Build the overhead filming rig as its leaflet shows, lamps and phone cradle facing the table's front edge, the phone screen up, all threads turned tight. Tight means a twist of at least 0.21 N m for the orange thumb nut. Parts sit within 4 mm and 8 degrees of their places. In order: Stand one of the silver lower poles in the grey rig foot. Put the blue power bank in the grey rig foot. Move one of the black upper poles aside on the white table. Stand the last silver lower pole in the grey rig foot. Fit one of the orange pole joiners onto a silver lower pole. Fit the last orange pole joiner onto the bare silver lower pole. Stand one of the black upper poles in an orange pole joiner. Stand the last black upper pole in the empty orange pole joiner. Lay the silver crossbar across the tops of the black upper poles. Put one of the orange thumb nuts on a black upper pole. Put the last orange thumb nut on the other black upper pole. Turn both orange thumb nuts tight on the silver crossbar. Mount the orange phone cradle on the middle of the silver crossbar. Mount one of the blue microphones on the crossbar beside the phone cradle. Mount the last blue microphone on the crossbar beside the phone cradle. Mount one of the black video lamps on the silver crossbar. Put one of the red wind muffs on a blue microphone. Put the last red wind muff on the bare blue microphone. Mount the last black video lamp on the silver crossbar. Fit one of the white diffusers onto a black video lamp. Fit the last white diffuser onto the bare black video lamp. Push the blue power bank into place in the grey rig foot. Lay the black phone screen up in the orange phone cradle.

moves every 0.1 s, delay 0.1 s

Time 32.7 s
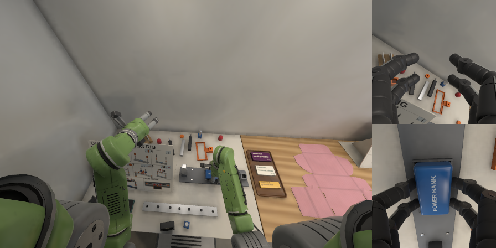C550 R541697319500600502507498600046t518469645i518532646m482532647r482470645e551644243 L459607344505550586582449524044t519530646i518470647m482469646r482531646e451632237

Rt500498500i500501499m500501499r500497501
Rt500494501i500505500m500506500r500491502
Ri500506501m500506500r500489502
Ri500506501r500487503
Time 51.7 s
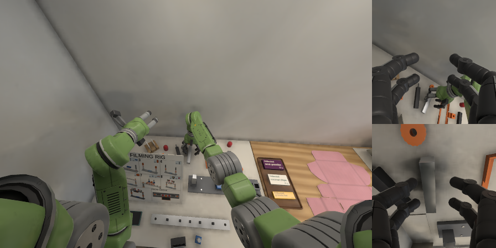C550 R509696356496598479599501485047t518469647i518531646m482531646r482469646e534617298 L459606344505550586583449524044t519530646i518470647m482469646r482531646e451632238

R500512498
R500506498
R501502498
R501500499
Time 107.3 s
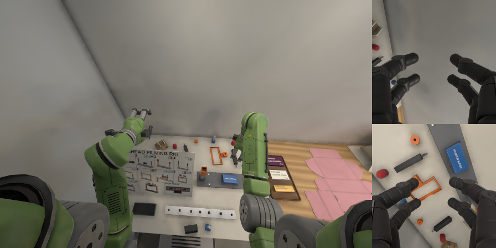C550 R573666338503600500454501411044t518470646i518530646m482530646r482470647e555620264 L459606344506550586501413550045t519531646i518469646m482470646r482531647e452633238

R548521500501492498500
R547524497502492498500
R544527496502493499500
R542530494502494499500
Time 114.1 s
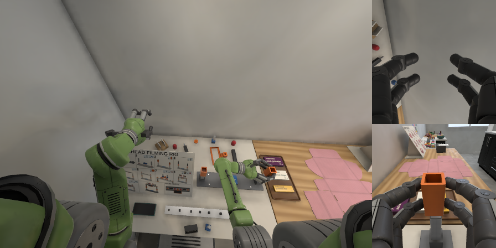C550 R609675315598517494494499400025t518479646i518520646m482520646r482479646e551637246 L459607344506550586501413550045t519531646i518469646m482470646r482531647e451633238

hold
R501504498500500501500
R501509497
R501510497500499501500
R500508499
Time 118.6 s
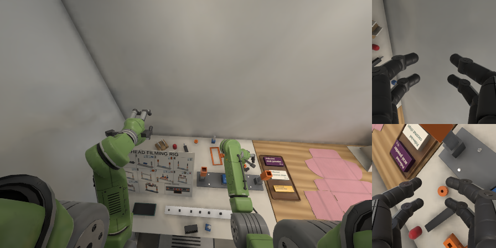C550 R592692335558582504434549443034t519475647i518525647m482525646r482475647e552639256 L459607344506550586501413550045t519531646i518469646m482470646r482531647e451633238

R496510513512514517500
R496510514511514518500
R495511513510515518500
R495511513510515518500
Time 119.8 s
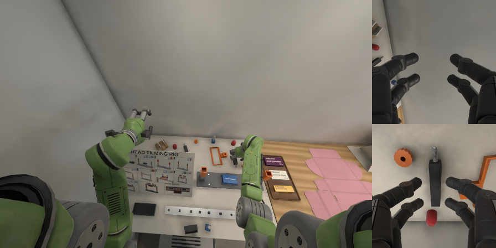C550 R585705351502598521400500506034t519475647i518525646m482525646r482475647e558641265 L459607343506550586501413550045t519531646i518469646m482470646r482531647e451633238

hold
hold
hold
R499506499
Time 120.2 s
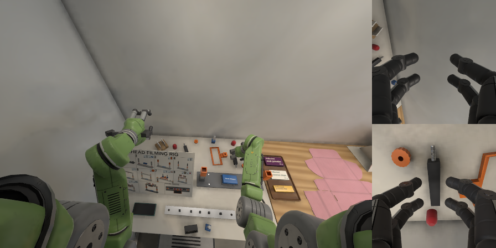C550 R585705351501598521400500507034t519475647i518525646m482525646r482475647e559641266 L459607344506550586501413550045t519531646i518469646m482470646r482531647e451633238

R499513498
R499517498501499500500
R499516499
R500516499
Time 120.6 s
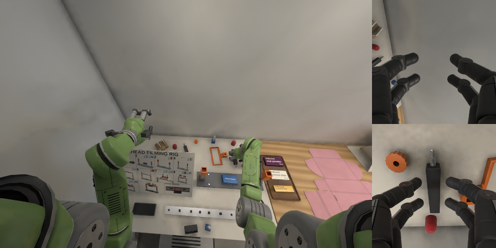C550 R585711351501598521400500506034t519475647i518525647m482525646r482475647e559642265 L459607344506550586501413550045t519531646i518469646m482470646r482531647e451633238

R500514500
R499509498
R499502499
hold
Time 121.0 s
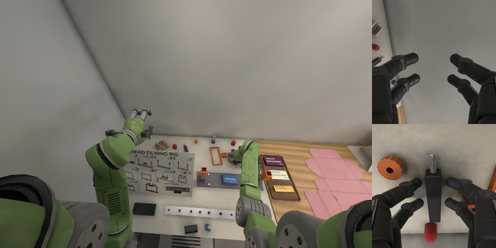C550 R585716351501598521400500506034t519475647i518525646m482525646r482475647e559643266 L459607344506550586501413550045t519531646i518469646m482470646r482531647e451633238

Rt500503500i500498500m500498500r500503500
Rt500509500i500492500m500492500r500508500
Rt500512500i500489500m500489500r500512500
Rt500505500i500495500m500495500r500505500
Rt500511496i500486495m500485495r500515494
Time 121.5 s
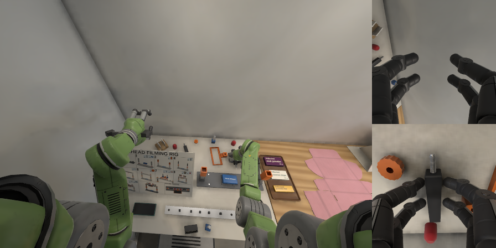C550 R585716351502598521400500506020t519483647i518518647m482518647r482482647e559643266 L459607344506550586501413550045t519531646i518469646m482470646r482531647e451633238

Rt500519491i500474487m500474487r500527486
R499500498t500525487i500465481m500465481r500535480
R499493499m500466481
R500486499t500521490i500470485m500470485r500530485
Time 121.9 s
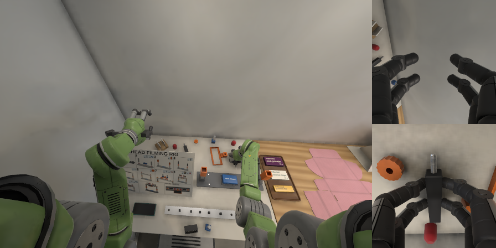C550 R585716351501598521400500506016t518485646i518516645m482516645r482485645e559643266 L459607344506550586501413550045t519531646i518469646m482470646r482531647e451633238

R500481499500500500500t500516493i500477490m500477490r500523490
R500482498m500477489
R500488500r500523489
Rt500518492i500473487m500473487r500527487
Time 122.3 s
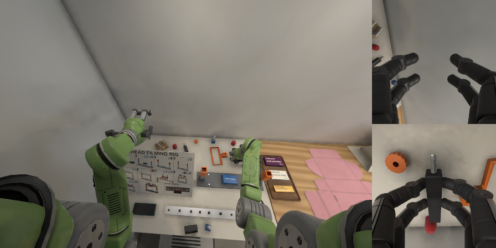C550 R585709351501598521400500506016t518484646i518517645m482516646r482484646e559642265 L459607343506550586501413550045t519531646i518469646m482470646r482531647e451633238

Rt500521489i500470484m500470484r500530484
Rt500523488i500467482m500467482r500533482
R500498498500499499500
R501493496498496496500
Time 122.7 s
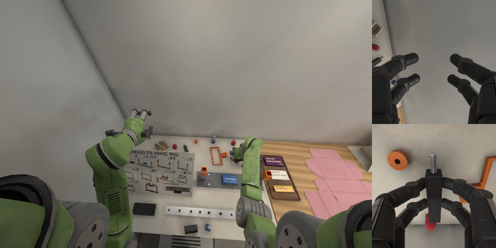C550 R585709351501598521400500506015t518485645i518516645m482516646r482485646e558642265 L459607344506550586501413550045t519531646i518469646m482470646r482531647e451633238

R502487493497493492500
R504480490495489487500
R505476488493485483500
R506474488492484481500
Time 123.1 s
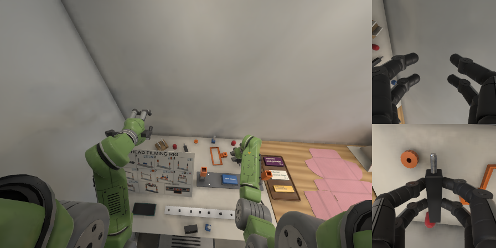C550 R587702348513598516401515492015t518485645i518516645m482516646r482485646e556641263 L459607343506550586501413550045t519531646i518469646m482470646r482531647e451633238

R506474487492484481500
R506474487492484482500
R506474487491484482500
R506475487490485482500
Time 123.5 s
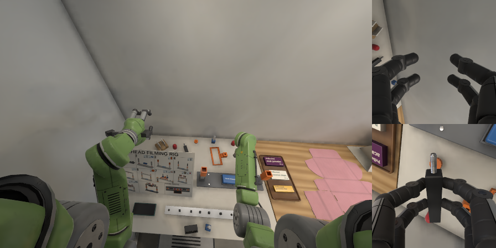C550 R590691342536593511414538467015t518485645i518516645m482516646r482485646e554639259 L459607344506550586501413550045t519531646i518469646m482470646r482531647e451633238

R506475487489485482500
R507475487488486483500
R507475487487487483500
R506475487485488483500
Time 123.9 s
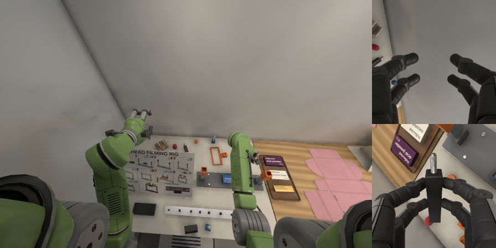C550 R593681338555583508433549445015t518485645i518516645m482516646r482485646e552638257 L459607344506550586501413550045t519531646i518469646m482470646r482531647e451633238

R506475487485489483500
R507475487484489484500
R507476487483489484500
R507477486483490484500
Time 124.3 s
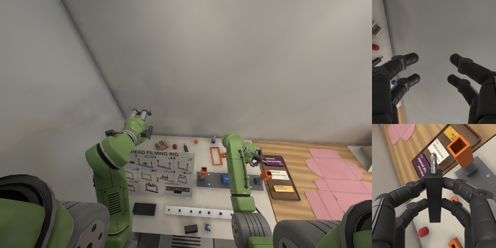C550 R597669332575567502460547421015t518485645i518516645m482516646r482485646e551635253 L459607344506550586501413550045t519531646i518469646m482470646r482531647e451633238

R508478485483491484500
R509482484482492484500
R510486482481493484500
R511489480481493484500
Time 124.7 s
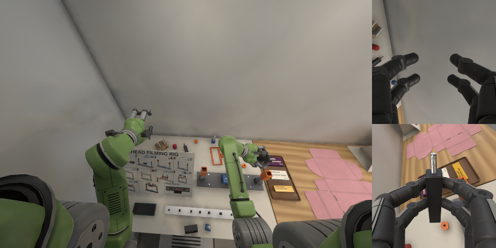C550 R601661326587550498479533408015t518485645i518516645m482516646r482485646e551633250 L459607344506550586501413550045t519531646i518469646m482470646r482531647e452633238

R512492480481494485500
R512495481483496487500
R510498483486498490500t500517493i500474488m500474487r500525488
R507500488490498493500t500515494i500476490m500476489r500523490
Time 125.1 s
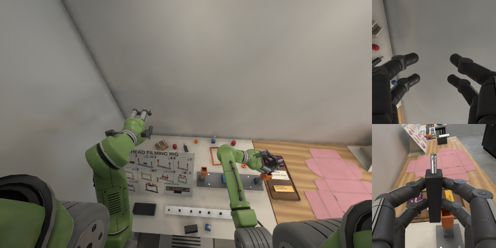C550 R607656317596527495493507400015t518485645i518516645m482516646r482485646e551633243 L459607344506550586501413550045t519531646i518469646m482470646r482531647e451633238

R504501493494499495500i500476489
R502500496t500516493
hold
R500499499500500500500
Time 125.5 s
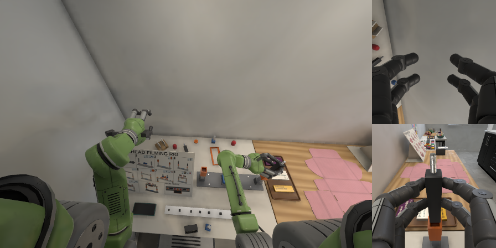C550 R608656314598521494494499400016t518484646i518516645m482516646r482484646e551633242 L459607344506550586501413550045t519531646i518469646m482470646r482531647e451633238

hold
R499501500
R500505500
R500509500
R500510499
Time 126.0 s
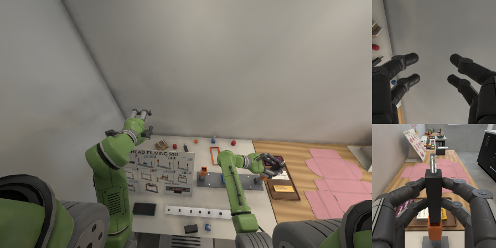C550 R608658314598521494494499400016t518484646i518516645m482516646r482484646e551634242 L459607344506550586501413550045t519531646i518469646m482470646r482531647e451633238

R500508499500499501500
R500506500
R500506499
hold
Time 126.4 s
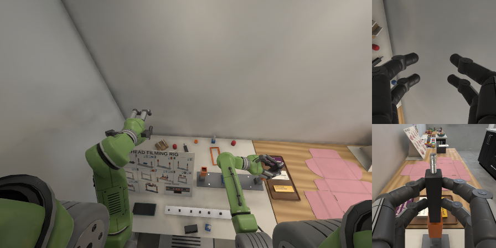C550 R608661315597522495495499400016t518484646i518516645m482516646r482484646e551635242 L459607344506550586501413550045t519531646i518469646m482470646r482531647e451633238

Re499492503
R500499500e500492503
Re500494502 Le500503503
hold
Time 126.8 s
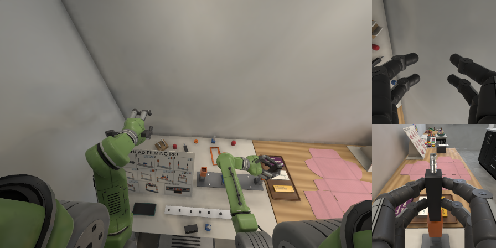C550 R608663315597522495495499400016t518484646i518516645m482516646r482484646e551633243 L459608344506550586501413550045t519531646i518469646m482470646r482531647e451634238

hold
hold
hold
R500504499
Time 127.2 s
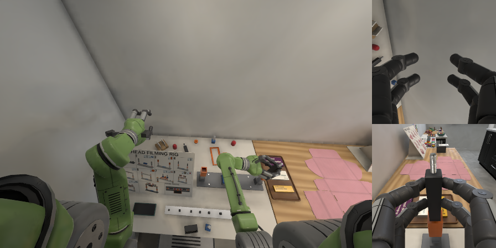C550 R608662314597522495495499400016t518484646i518516645m482516646r482484646e551633242 L459607344506550587501413550045t519531646i518469646m482470646r482531647e452634239

R500508499
R500510499
R500509499
R500509499
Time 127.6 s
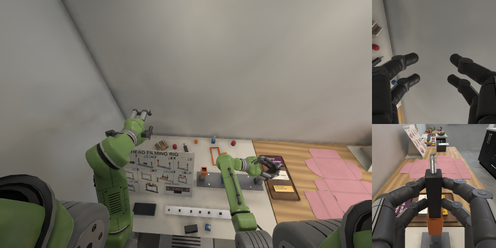C550 R609666314597522495495499400016t518484646i518516645m482516646r482484646e551634243 L459607344506550586501413550045t519531646i518469646m482470646r482531647e452634239

R500507500t500512495i500482492m500482492r500518492
R500504500t500504499i500494498m500493498r500506498
Rt500499500i500501500m500501500r500499500
Rt500499500i500501500m500501500r500499500
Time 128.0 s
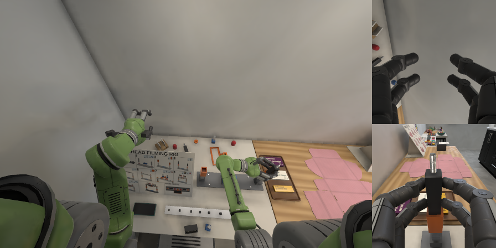C550 R609668315597522495495499400018t519483646i518517646m482517646r482483646e551634244 L459607344506550586501413550045t519531646i518469646m482470646r482531647e452634239

Rt500498500i500502500m500502500r500499500
R500501499t500498500i500502500m500502500r500498500
Rt500495500i500505500m500505500r500494500
Rt500495500i500505500m500505500r500494500
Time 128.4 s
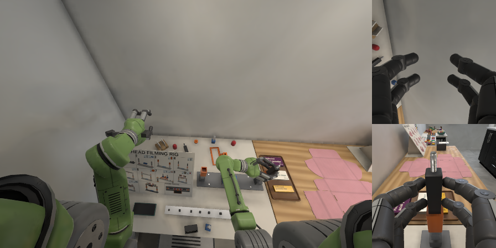C550 R609669315597522495495499400024t519480646i518520646m482520646r482480646e551634244 L459607344506550586501413550045t519531646i518469646m482470646r482531647e452634239

Rt500496500
Rt500498500
R499498499t500499500 L500500499t500498500i500502500m500502500r500497500
R495493499 L505505502497503502500t500495500i500505500m500505500r500495500
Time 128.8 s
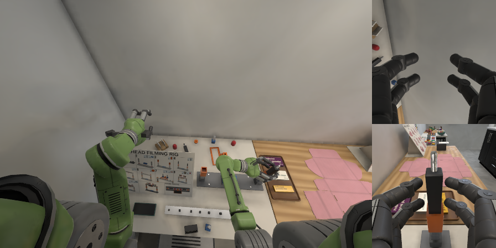C550 R608668315597522495495499400032t519476646i518524646m482524646r482476646e551634243 L459607344506550586501413550045t519531646i518469646m482470646r482530647e452634239

R489487500 L510511504493507505500
R484480501 L515518507489510507500i500504499m500504499r500496499
R481473501t500497500i500503500m500503500r500497500 L519524510487512509500t500490497i500515496m500515496r500485496
R483466502499499503500t500494500i500506500m500506500r500494500 L522530513486514510500t500498500i500503500m500503500r500496500
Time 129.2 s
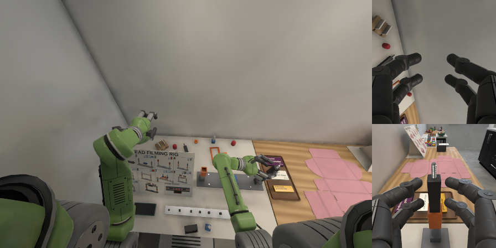C550 R603662315597522495495499400032t519476646i518524646m482524646r482476646e551633243 L464614346511561579514421559036t519526646i518474646m482475646r482525646e452632243

R486460503499497508500t500494500 L522535513486514509500t500501501i500498501m500498501r500502501
R491453504498495512500 L523539513486514509500
R495449505498494515500 L523542513486515509500i500496501
R495450506498493516500e500489501 L524543512486516508500t500501500
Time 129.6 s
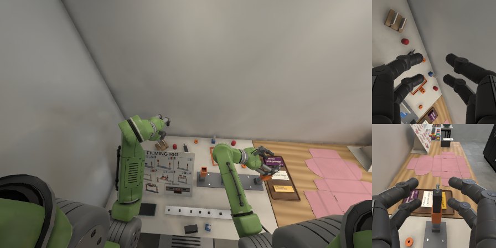C550 R597641317592538502503497400044t519470647i518530646m482530646r482470646e551625240 L476633352516580558541441570034t519525647i518475646m482476646r482524646e453629255

R493456507499491515500e499496506 L524544510486516507500
R491463509500490514500e499499509 L524544509487515507500
R490469509501489514500e498498511 L525545508487516507500
R488473510502488514500e499498512 L525546506487516506500
